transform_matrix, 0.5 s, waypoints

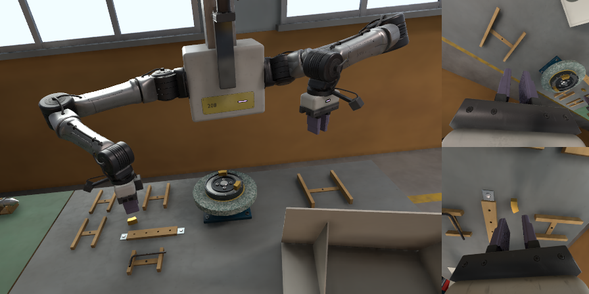R 429 -371 71, 0 0 -100, -98 -20 0, 26. L 449 200 260, 0 0 -100, 37 -93 0, 19. Base. Camera 1127 -141 627, -87 8 -49, 14 99 -9
right matrix: 0.197 -0.980 -0.002 0.429 -0.980 -0.197 0.001 -0.371 -0.002 0.002 -1.000 0.071; gripper: 0.026
left matrix: 0.929 0.370 0.000 0.449 0.370 -0.929 0.003 0.200 0.001 -0.003 -1.000 0.260; gripper: 0.019
base: 0.000 0.000 0.000

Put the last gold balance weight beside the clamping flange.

right matrix: 0.210 -0.978 -0.002 0.431 -0.978 -0.210 0.000 -0.384 -0.001 0.002 -1.000 0.051
left matrix: 0.929 0.370 0.000 0.449 0.370 -0.929 0.004 0.200 0.001 -0.004 -1.000 0.260
